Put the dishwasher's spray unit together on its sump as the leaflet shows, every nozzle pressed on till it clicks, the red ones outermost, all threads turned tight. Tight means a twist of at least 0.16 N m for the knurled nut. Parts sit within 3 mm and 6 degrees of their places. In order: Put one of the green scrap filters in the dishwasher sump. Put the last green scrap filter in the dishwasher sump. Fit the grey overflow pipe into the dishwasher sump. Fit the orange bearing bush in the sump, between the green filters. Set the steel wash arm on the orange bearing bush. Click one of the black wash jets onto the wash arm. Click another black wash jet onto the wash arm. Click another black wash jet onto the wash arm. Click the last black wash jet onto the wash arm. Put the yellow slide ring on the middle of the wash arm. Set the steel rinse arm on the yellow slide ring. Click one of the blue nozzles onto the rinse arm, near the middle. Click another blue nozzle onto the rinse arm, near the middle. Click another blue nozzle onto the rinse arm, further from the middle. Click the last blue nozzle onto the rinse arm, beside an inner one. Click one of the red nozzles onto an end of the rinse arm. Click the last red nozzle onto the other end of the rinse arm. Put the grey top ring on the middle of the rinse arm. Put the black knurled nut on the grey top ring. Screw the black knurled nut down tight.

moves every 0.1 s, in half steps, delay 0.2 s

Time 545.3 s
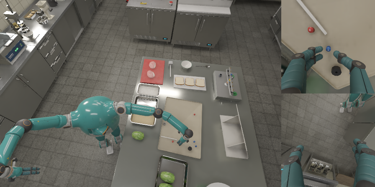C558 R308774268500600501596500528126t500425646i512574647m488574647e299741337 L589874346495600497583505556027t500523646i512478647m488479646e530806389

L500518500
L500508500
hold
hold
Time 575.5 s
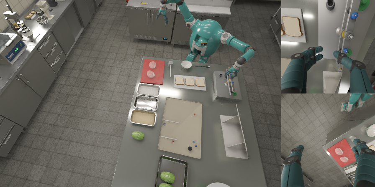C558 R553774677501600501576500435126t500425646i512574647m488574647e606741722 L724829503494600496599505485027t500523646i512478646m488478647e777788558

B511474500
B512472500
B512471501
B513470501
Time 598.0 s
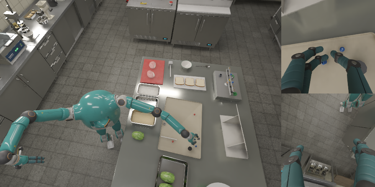C558 R310774284500600501596500529126t500425646i512574647m488574647e300741353 L622871349560580498466524409011t500515647i512480646m488494645e528811394

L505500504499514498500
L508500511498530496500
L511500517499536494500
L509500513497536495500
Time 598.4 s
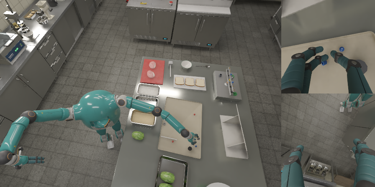C558 R310774284500600501596500529126t500425646i512574647m488574647e300741353 L622871349560579494460524412011t500515647i512480646m488494645e528811396

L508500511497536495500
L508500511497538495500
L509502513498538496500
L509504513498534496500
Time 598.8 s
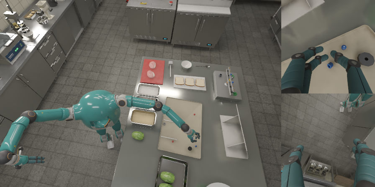C558 R310774284500600501596500529126t500425646i512574647m488574647e300741353 L624871352560577477439525425011t500515647i512480646m488494645e531810408

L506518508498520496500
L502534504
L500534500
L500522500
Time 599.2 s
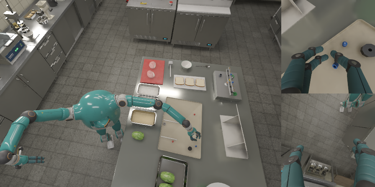C558 R310774284500600501596500529126t500425646i512574647m488574647e300741353 L625873354556575465426526438011t500515647i512480646m488494645e531812413

L492510502502500504500
L485504506504500507500
L480500508503500510500
L476500510504500512500
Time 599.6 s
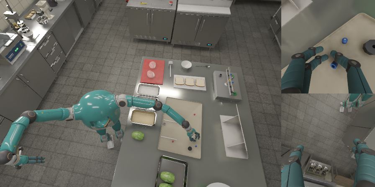C558 R310774284500600501596500529126t500425646i512574647m488574647e300741353 L624878354555576465425525438011t500515647i512480646m488494645e531815412

L473498512505502513500
L468498512506502515500
L465498516508500516500
L465500516509500518500
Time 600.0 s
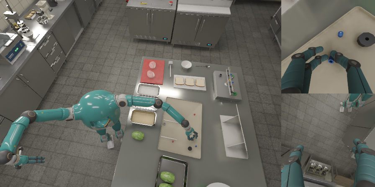C558 R310774284500600501596500530126t500425646i512574647m488574647e300741353 L619878356547582467423520439011t500515647i512480646m488494645e532811416

L465500514508500519500
L465498514507500517500
L465498514507500517500
L465500514507500517500
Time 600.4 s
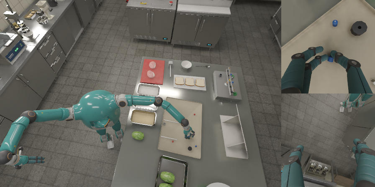C558 R310774284500600501596500529126t500425646i512574647m488574647e300741353 L611878360537589473421514440011t500515647i512480646m488494645e532807419

L465500514508502519500
L465500514508502519500
L465500516507500517500
L465500516508500516500
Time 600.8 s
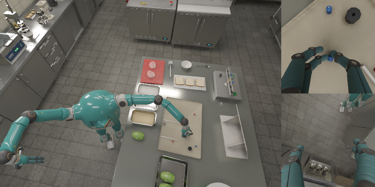C558 R310774284500600501596500529126t500425646i512574647m488574647e300741353 L604878363526594477420508441011t500515647i512480646m488494645e532804421

L465500514509500518500
L465502514508500519500
L465502516507500517500
L464500517507500517500
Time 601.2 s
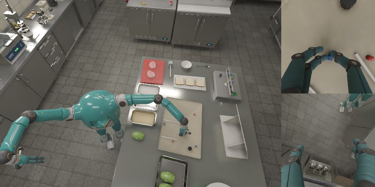C558 R310774284500600501596500529126t500425646i512574647m488574647e300741353 L596878366514597482419501441011t500515647i512480646m488494645e532803423

L463500515505500513500t500498500m500500501
L463502515504502507500
L463502515
L464500517
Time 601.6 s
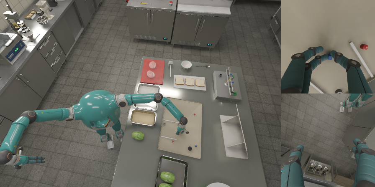C558 R310774284500600501596500529126t500425646i512574647m488574647e300741353 L587879370503599487420494441010t500514647i512480646m488493646e532800425

L469500514t500499500m500501499
L476500510
L487500505
L498498501
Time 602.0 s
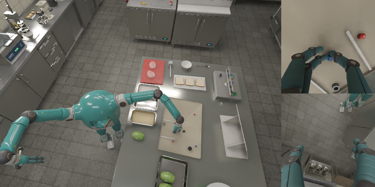C558 R310774284500600501596500530126t500425646i512574647m488574647e300741353 L579879373502599487420494441009t500513647i512480646m488494646e530794430

L507494496
L512486493
L511468494
L504452500
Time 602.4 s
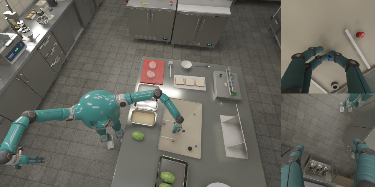C558 R310774284500600501596500529126t500425646i512574647m488574647e300741353 L579878373502599487420494441008t500512647i512480646m488494645e530792431

L489444506
L478448509
L483466507
L492488502
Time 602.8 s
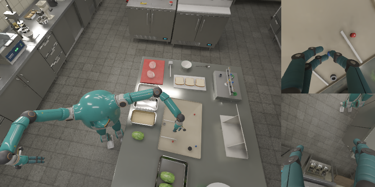C558 R310774284500600501596500530126t500425646i512574647m488574647e300741353 L579868373502599487420494441008t500512647i512480646m488494645e529788432

hold
hold
hold
hold
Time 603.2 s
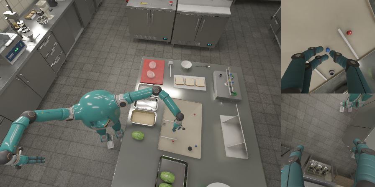C558 R310774284500600501596500529126t500425646i512574647m488574647e300741353 L577865374502599487420494441008t500512647i512480646m488494645e528784433

L500496500502508499500t500509498i500501500m500486501
L499494498505518497500t500510498i500499500m500485501
L497502499509526495500t500509499
L497514499509532495500t500504500m500493501
L497518499510534497500
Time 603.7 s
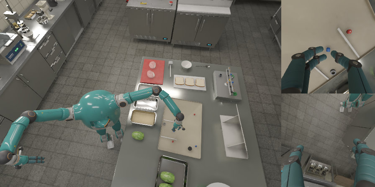C558 R310774284500600501596500530126t500425646i512574647m488574647e300741353 L577864374502599489416496446018t500518646i512480646m488486646e528784433

L497518499512534496500
L497520499512536496500
L497518499510534497500
L499514498509526500500
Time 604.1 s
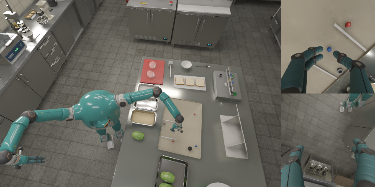C558 R310774284500600501596500529126t500425646i512574647m488574647e300741353 L576867374502600495406500465025t500522646i512479646m488479647e529788431

L499512498506520499500
hold
hold
L501500502500500500500
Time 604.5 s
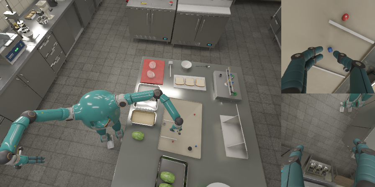C558 R310774284500600501596500529126t500425646i512574647m488574647e300741353 L576871374504600502401504489026t500522646i512479646m488479647e530791429

hold
L500502500
L499512498500498500500
L496524497
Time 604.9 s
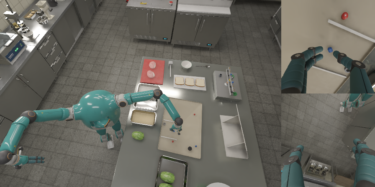C558 R310774284500600501596500530126t500425646i512574647m488574647e300741353 L576871374504600502401504490026t500522646i512479646m488479647e530791429

L497534499500498500500
L499536498
L500528500
L500516500
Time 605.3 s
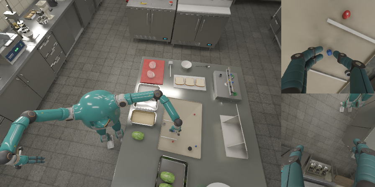C558 R310774284500600501596500529126t500425646i512574647m488574647e300741353 L575877374504600502401504489026t500522646i512479646m488479647e531794429

L500508500
hold
hold
hold
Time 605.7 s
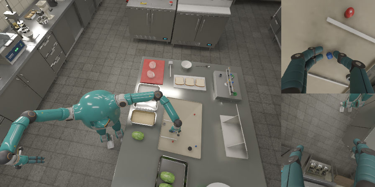C558 R310774284500600501596500529126t500425646i512574647m488574647e300741353 L576880374504600502401504489026t500522646i512479646m488479647e531796428

hold
hold
L500498500
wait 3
L500502500
L500506500
hold
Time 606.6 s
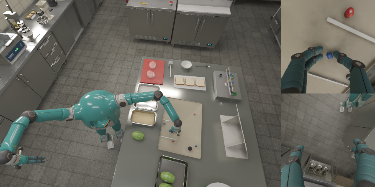C558 R310774284500600501596500529126t500425646i512574647m488574647e300741353 L576880374504600502401504489026t500522646i512479646m488479647e531796428

hold
hold
L500500500
L500498500
Lt500501500
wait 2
Lt500496502m500503501
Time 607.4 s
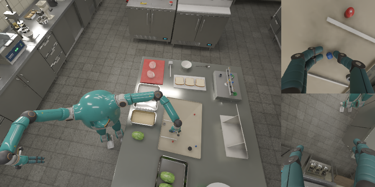C558 R310774284500600501596500529126t500425646i512574647m488574647e300741353 L575880374504600502401504489026t500522645i512479646m488479647e531796428

hold
Lt500496501
Lt500494500m500504500
Lt500493499m500504500
Lt500493499m500504500
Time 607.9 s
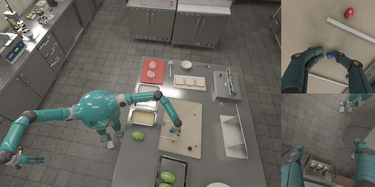C558 R310774284500600501596500529126t500425646i512574647m488574647e300741353 L575880374504600502401504489022t500519647i512479646m488482648e531796428

Lt500493499m500505500
Lt500492498m500505499
Lt500491497m500506499
Lt500490496
